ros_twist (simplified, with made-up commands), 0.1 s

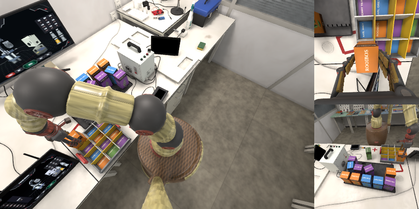R 548 279 146, 0 1 -100, -99 10 0, 74. Base. Camera 11 142 955, 23 -38 -89, -85 -53 1

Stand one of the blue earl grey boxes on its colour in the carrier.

twist: {linear: {x: 0.002, y: 0.005, z: 0.150}, angular: {x: -0.02, y: 0.01, z: 0.00}}
gripper: {position: 0.074}
cmd_vel: {linear: {x: 0.000, y: 0.000}, angular: {z: 0.00}}
